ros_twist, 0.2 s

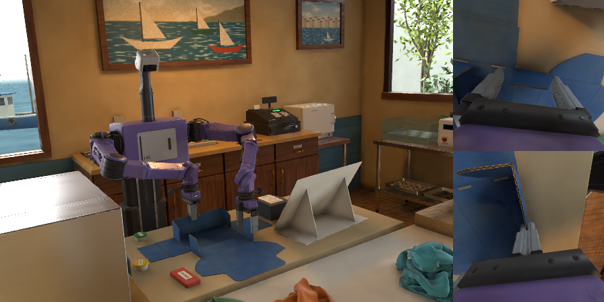R 364 30 72, 3 0 -100, -100 6 -3, 3. L 573 173 54, 0 0 -100, 100 -6 0, 94. Base. Camera 1896 -823 726, -81 55 -20, 57 82 -5

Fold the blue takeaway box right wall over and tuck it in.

right_twist: {linear: {x: 0.000, y: 0.000, z: 0.000}, angular: {x: 0.00, y: 0.00, z: 0.00}}
right_gripper: {position: 0.000}
left_twist: {linear: {x: -0.048, y: 0.005, z: 0.024}, angular: {x: 0.00, y: 0.00, z: 0.02}}
left_gripper: {position: 0.094}
cmd_vel: {linear: {x: 0.000, y: 0.000}, angular: {z: 0.00}}
